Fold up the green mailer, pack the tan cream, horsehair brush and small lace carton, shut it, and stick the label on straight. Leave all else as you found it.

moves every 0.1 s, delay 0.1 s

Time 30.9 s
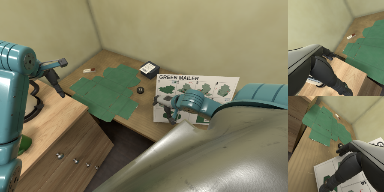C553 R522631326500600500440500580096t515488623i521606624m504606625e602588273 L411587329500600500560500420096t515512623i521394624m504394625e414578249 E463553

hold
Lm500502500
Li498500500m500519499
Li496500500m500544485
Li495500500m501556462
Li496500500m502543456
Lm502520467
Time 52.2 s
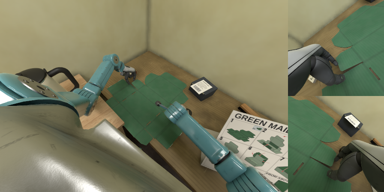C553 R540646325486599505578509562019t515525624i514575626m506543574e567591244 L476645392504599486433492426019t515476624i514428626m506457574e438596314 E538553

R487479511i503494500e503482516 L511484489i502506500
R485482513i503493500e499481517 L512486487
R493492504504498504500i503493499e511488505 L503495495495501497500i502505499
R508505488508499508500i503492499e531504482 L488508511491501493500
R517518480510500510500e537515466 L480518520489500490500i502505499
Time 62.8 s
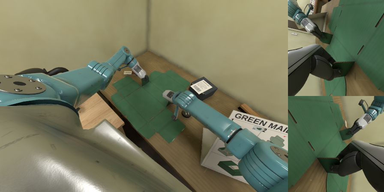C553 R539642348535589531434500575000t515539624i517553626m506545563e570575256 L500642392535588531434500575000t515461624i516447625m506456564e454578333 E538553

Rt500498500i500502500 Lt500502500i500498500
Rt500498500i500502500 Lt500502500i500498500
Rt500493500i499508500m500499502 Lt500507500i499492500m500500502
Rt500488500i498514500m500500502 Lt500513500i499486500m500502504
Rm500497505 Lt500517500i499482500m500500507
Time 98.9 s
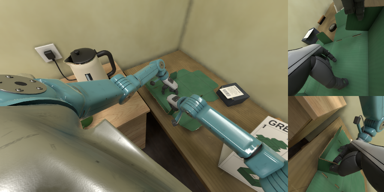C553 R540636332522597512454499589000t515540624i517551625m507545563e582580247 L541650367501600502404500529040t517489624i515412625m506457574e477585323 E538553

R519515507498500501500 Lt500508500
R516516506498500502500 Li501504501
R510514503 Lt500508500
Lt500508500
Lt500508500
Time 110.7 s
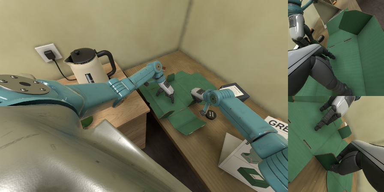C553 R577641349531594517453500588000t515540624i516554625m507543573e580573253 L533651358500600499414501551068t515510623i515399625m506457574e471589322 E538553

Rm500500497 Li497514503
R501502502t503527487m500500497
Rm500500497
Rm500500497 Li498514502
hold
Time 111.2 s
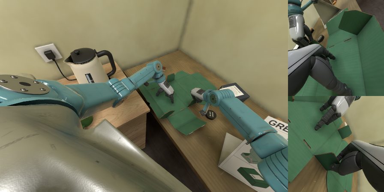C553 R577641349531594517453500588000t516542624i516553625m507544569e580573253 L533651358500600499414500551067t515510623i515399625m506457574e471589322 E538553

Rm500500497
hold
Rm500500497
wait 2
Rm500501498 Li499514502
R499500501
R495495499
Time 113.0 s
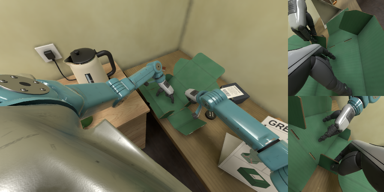C553 R566636343535592517455500589000t514542624i516553625m507545563e585575248 L533651358500600499414501551067t515510623i515399625m506457574e470589321 E538553

R478506502498509499500e482502510
R479508503499511499500e482500511
R481510503501511500500e483501509
R482511502503510501500t506527487e485506504
R485511501504507502500
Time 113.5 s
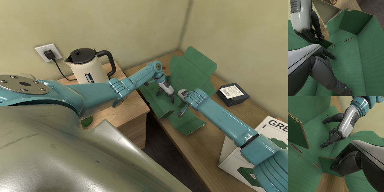C553 R558638343540591510470502595000t514542624i516553625m507545563e577576252 L533651358500600499414501551067t515510623i515399625m506457574e470589322 E538553

R490508501
Lt498495501
hold
hold
L497513501
R496504502 L497514501
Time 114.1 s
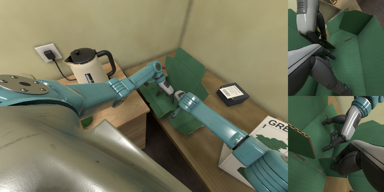C553 R555640343540591511477498597000t514542624i516553625m507545563e575579252 L533651358501600499414501551067t515510623i515400625m506457574e470589322 E538553

R496506502 Lt498494501
R497509502
R498510502
R499510502
R499512501 Lt499494501
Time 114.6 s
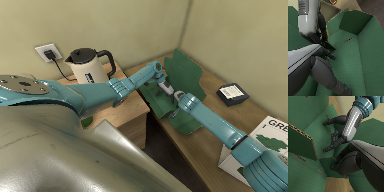C553 R554641343540591512477498597000t515542624i516553625m507545563e574579253 L533651358501600499414501550067t515510623i515400625m506457574e471589322 E538553

R499512501499500501500
R499512500
hold
Li500513503
hold
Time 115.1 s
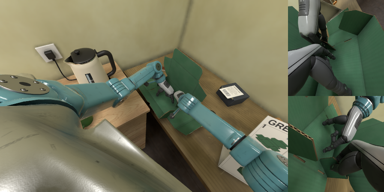C553 R554641344540591512477497597000t515542624i516553625m507545563e573579253 L533651359501600499414501551067t514510623i515400625m506457574e471589322 E538553

R500513500
R500514500 Lt500495501
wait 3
L497515501
hold
Li499512502
hold
R500514500
hold
hold
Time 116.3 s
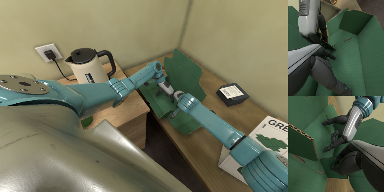C553 R554641344540591513477497597000t515542624i516553625m507545563e573579253 L533651359501600499414501550067t515510623i515400625m506457574e471589322 E538553

hold
Lt500495501
R500514499
hold
Li500513502
Lt501495501
hold
hold
hold
hold
hold
hold
Li499513502
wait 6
L498502502t500492502i499516503
L496501503t500497500i499511502
L493494512t501500500i500507501
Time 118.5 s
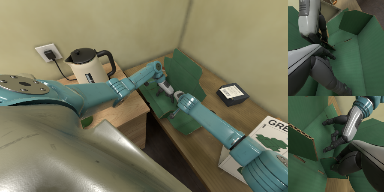C553 R554641344540591513477497597000t515542624i516554625m507545563e573579252 L533650358500600499414500551063t515508624i514403626m506457574e470590322 E538553

L491487519501498501500t500506499i501501500
L494487518500492499500t500506500i501493499
L497495512499486498500t500505499i501487497
L496500509499483497500i500487497
L497500508499482497500i500491498
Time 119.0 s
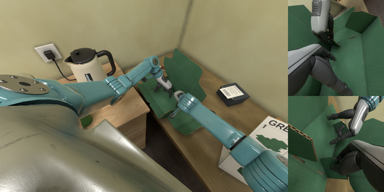C553 R554641344540591513477497597000t515542624i516554625m507545563e573579252 L530645364500600499409501541067t515512623i515404626m506457574e467589323 E538553

L497500508499482497500
L497500508499482496500
L496500508500482496500i500499500
L498500509500483497500
L504502513499487498500
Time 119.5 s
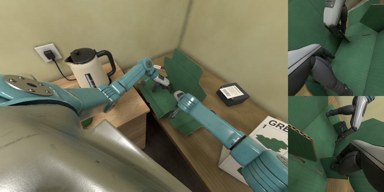C553 R554641344540591513477497597000t515542624i516554625m507545563e573579252 L528645368507600499401507509071t516512623i515396624m506457574e459595318 E538553

L511503516499492498500
L509503512
hold
L501501502
hold
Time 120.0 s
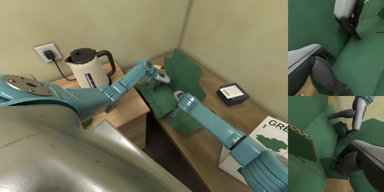C553 R554641344540591513477497597000t515542624i516554625m507545563e573579252 L531645373510599500401510496072t516512623i515394624m506457574e462595318 E538553

hold
hold
hold
L500503502
hold
hold
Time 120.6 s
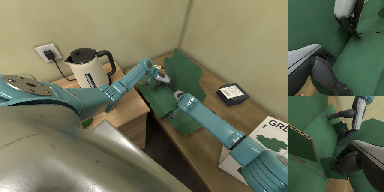C553 R554641344540591513477497597000t515542624i516554625m507545563e573579252 L531645373510600500401510496072t516512623i515394624m506457574e462595318 E538553

L501502502
hold
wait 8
R500511498 L501501502
R500508497 L502501502
R502508495498501501500 L506501499500501500500
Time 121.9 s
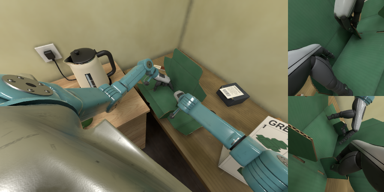C553 R554641343540591512477497597000t515542624i516554625m507545563e573579252 L531645374510600500401510496072t516512623i515394624m506457574e462594318 E538553

R505508492499503501500 L509501496500503500500
R507508489499504501500 L511501494500504500500
R509508488499504501500 L512500493500504500500
R511508489498504500500 L512501493500503500500
R511508489498504500500 L511501494500503500500
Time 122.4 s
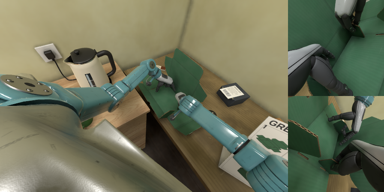C553 R555641340539591511481497598000t514542624i516553625m507545563e576581249 L535645371510599499401510501072t516512623i515396624m506457574e465594318 E538553

R510508489499504500500 L511501494500504500500
R510508489499504500500 L511500494500504500500i500498499
R507507492 L507501496i500499500
R505507495498502500500
L500501500
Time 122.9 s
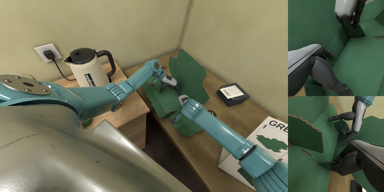C553 R558641335540591509486497599000t512542623i517553625m507545563e579582246 L540645368510599499401510507072t516512623i515394624m506457574e468593318 E538553

hold
hold
hold
hold
Rt508527486
hold
hold
hold
hold
Rt509527487i505475487
hold
hold
hold
hold
hold
hold
Rt510528486
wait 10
Rt511528486
hold
hold
hold
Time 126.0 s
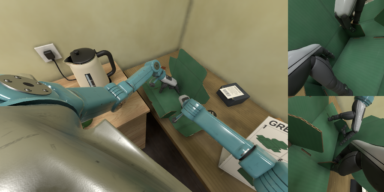C553 R559641335540591508487497599000t514542623i517553625m507545563e579582246 L540645368510599499401510506072t516512623i515394624m506457574e468593318 E538553

hold
hold
hold
hold
hold
hold
hold
hold
Rt512528486
hold
hold
hold
hold
hold
hold
hold
hold
hold
hold
hold
Rt513528485
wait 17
Rt514529485i505476488
hold
hold
hold
hold
hold
hold
hold
hold
hold
hold
hold
hold
hold
hold
hold
hold
R499507499498499501500
R497507502498498501500
R495507505497497501500
R495507508497497501500
R496507508497497501500
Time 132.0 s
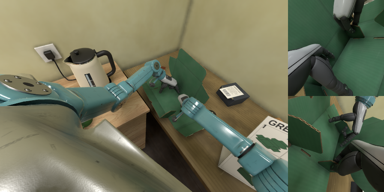C553 R558641337539592508484499599000t515541624i517553625m507545562e578581247 L540645368510600499401510506072t516512623i515394624m506457574e468593318 E538553

R497507507498497501500
R498507504498498501500
hold
hold
R499507499
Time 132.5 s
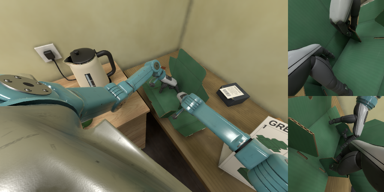C553 R557641340539592507480500598000t518542624i516553625m507545562e576580250 L540645368510599499401510506072t516512623i515395624m506457574e468593318 E538553

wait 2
R499508498
R499510498t508529485
R499512498
R499512498
R499513498t501527486i506474486
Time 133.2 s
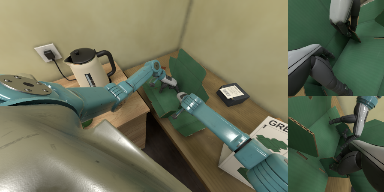C553 R557642340539592508480500598000t518542624i516553625m507545562e576580250 L540645368510599499401510506072t516512623i515394624m506457574e468593318 E538553

hold
hold
R500513497
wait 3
R500513498
hold
hold
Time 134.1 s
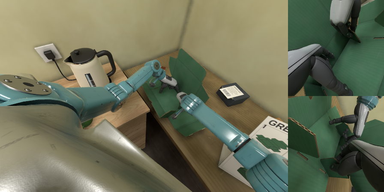C553 R557642341539592508480500598000t516542623i516553625m507545562e576580250 L540645368510599499401510506072t516512623i515394624m506457574e468593318 E538553

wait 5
R501513497 B500498503
R503513496498501500500 B501496508
R505513494498503501500 B502493513
R505513494498504501500 B502491516
R506513494498503501500 B502490517
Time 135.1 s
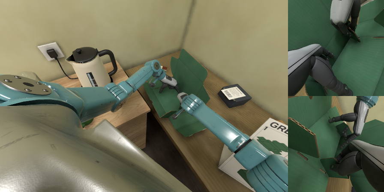C553 R558642340539592507483500599000t516542623i516553625m507545562e576580250 L540645368510599499401510506072t516512623i515394624m506457574e469593319 E538553

R506513493498503500500 B502490517
R505513494498503500500 B502492514
R504513495498502501500 B502494510
hold
hold
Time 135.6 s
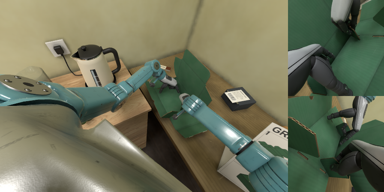C553 R560642338539592505487500599000t516542623i516553625m507545562e577581249 L540645368510599499401510506072t516512623i515394624m506457574e468593318 E538553

hold
R502514497
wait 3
R502515497 L501500501
Re493501498 L501496501e499495501
Re490497498 L500491501e499488501
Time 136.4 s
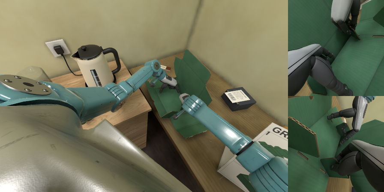C553 R560642338539592505487500599000t516542623i516553625m507545562e577581249 L541645368510599499401510506072t516512623i515394624m506457574e468593318 E538553

Re487492498 L500487502e499483501
Re485490499 L500486501e500480500
Re483489499 L501485501e501479500
Re483489499 L501485501e501479500
R502514497e484491500 L501487501e501482500
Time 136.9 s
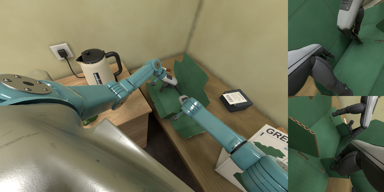C553 R561649340539592505487500599000t516542623i516553625m507545563e574582250 L542645369510599499401510506072t516512623i515394624m506457574e469591320 E538553

Re487494500 L501490502e501487500
Le501493500
hold
hold
hold
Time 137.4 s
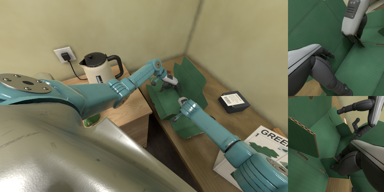C553 R562654341539592505487500599000t516542623i516553625m507545563e570583251 L542645370510599499401510506072t516512623i515394624m506457574e471590321 E538553

L500501501
L500501501
hold
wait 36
L495484494499502495500
L490468486499503490500
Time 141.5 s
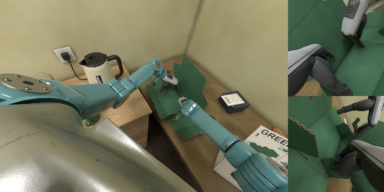C553 R562654341539592505487500599000t516542623i516553625m507545562e570583251 L542645370510599499401510506072t516512623i515394624m506457574e470591321 E538553

L495461486498504486500
L507461490498505485500
L516460494498505485500
L520462497498505486500
L523475502498503490500
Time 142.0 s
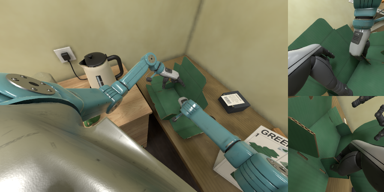C553 R562654341539592505487500599000t516542623i516553625m507545563e570583251 L544626364532595496406533513072t516512623i515394624m506457574e463595318 E538553

L526491507
L527501509
L527503510
L526505511
L523505510
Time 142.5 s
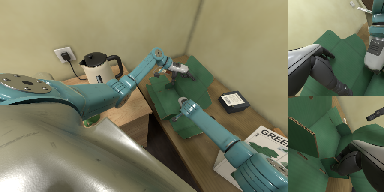C553 R562654341539592505487500599000t516542623i516553625m507545563e570583251 L557619366540591493410541515072t516512623i515395624m506457574e473589321 E538553

L504503503
L484499496
L472498492i500498499
L470500493500499501500
L466513501500495504500
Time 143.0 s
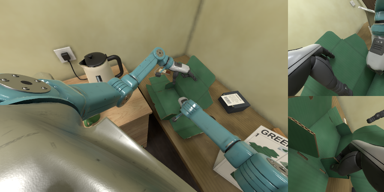C553 R562654341539592505487500599000t516542623i516553625m507545563e571583251 L556619366540591493410541515072t516512623i515394624m506457574e472590321 E538553

L461526510499491507500
L458533514499489509500
L458533515500489510500i500501500
L458533515500489510500
L458533515500488509500
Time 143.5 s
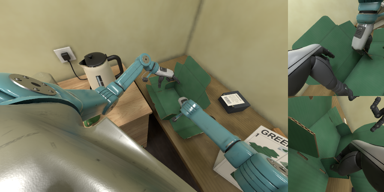C553 R562654341539592505487500599000t516542623i516553625m507545563e570583251 L535631369530595499405530501072t516512623i515394623m506457574e457597317 E538553

L458534515500488509500
L461531514500489509500
L475520509500493506500
L491508504
hold
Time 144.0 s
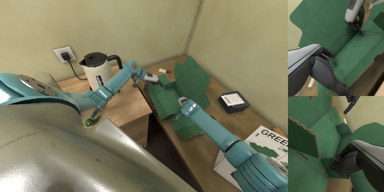C553 R562654341539592505487500599000t516542623i516553625m507545563e571583251 L514646376515599503403516483072t516512623i515395623m506457574e446599313 E538553

hold
L501501501
hold
L502501501
hold
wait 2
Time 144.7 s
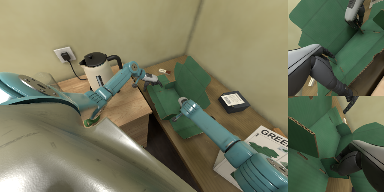C553 R562654341539592505487500599000t516542623i516553625m507545563e570583251 L514646376515599503403515483072t516512623i515395623m506457574e446599313 E538553

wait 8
L501510501
L501519502
L502523502
L503520503
L509511504500500499500
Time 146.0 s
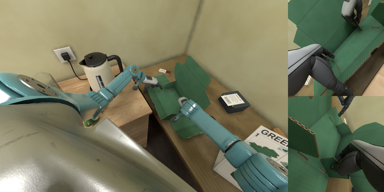C553 R562654341539592505487500599000t516542623i516553625m507545563e570583251 L515653376515599503403516483072t516512623i515395623m506457574e448599313 E538553

L515500505500500497500
L517491506501500495500
L515487506501500494500
L516486507501500495500
L519488508500498497500t499497501
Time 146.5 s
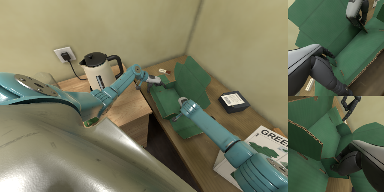C553 R562654341539592505487500599000t516542623i516553625m507545563e571583251 L522650378522597504404523483074t516514622i515395623m506457574e453599315 E538553

L519492510500491499500
L518496513500484500500
L518500514499481502500t499495502
L517501514499482503500t500494502
L512502510499488502500t500493502
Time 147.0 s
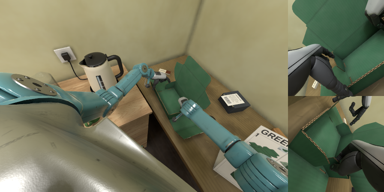C553 R562654341539592505487500599000t516542623i516553625m507545563e571583251 L530646384520598508410522462076t514516622i515395623m506457574e459598315 E538553

Lt501492502
hold
Lt501494501
Lt501494501
hold
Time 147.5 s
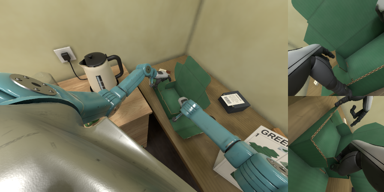C553 R562654341539592505487500599000t516542623i516553625m507545563e571583251 L532646386518598509413520456070t514511623i515395623m506457574e461598314 E538553

Lt501498500
Lt502498500
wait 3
L504503502498500504500t503499500
L506505504496501508500
L505506503496500507500
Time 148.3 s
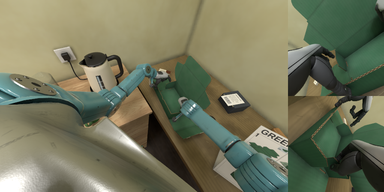C553 R562654341539592505487500599000t516542623i516553625m507545563e571583251 L532647386516598509412519456069t514509623i515395623m506457574e462597315 E538553

L503507502t503498501
L501508500
L500511500
L498513500
L497514499
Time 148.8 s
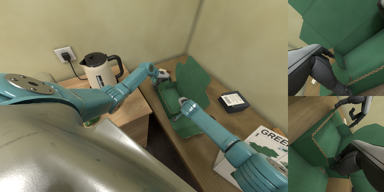C553 R562654341539592505487500599000t516542623i516553625m507545563e571583251 L533648387512599506411513456071t516511622i515394623m506457574e465595318 E538553

L497515499
L498515500i500504502
L499514500498500503500i500507502
Li500510503
Lt500497501i501512504
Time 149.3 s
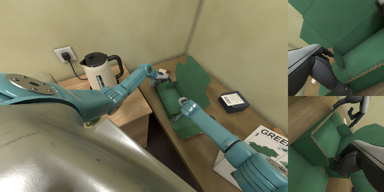C553 R562654341539592505487500599000t516542623i516553625m507545563e571583252 L532649387514599507412516456073t517510623i515389621m506457574e464596317 E538553

Li501514505
Lt499497500i501517505
Li501519505
Li501519505
hold
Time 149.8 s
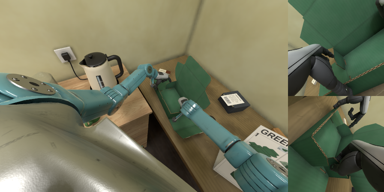C553 R562654341539592505487500599000t516542623i516553625m507545563e571583252 L532649387515599508412517456071t517510622i515392622m506457574e464596317 E538553

Lt499497501
hold
hold
Lt499496501
hold
Li502518505
Lt498496501
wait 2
